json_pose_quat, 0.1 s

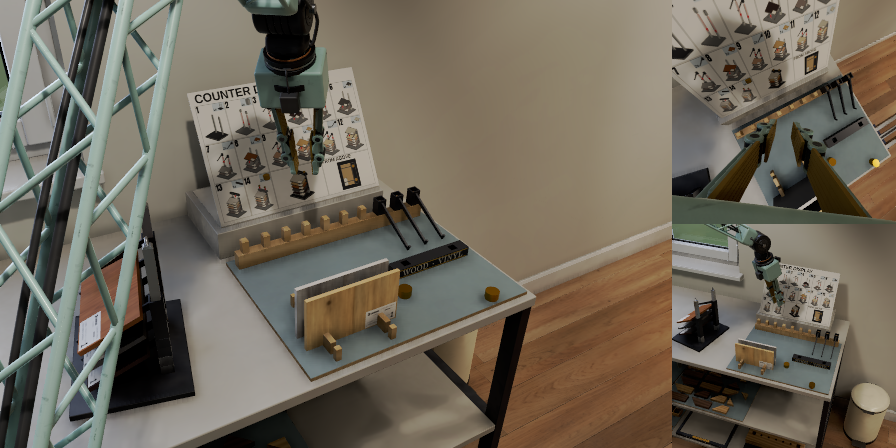R 694 -620 258, 21 -22 -95, -59 -81 6, 31. Base. Camera -311 -94 809, 73 -44 -53, -50 -86 2
{"arm": {"position": [0.694, -0.620, 0.258], "rotation": [0.074, 0.940, -0.302, 0.137], "gripper": 0.031}, "base": [0.000, 0.000, 0.000]}

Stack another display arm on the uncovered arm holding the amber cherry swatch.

{"arm": {"position": [0.701, -0.677, 0.242], "rotation": [0.060, 0.961, -0.232, 0.140]}}
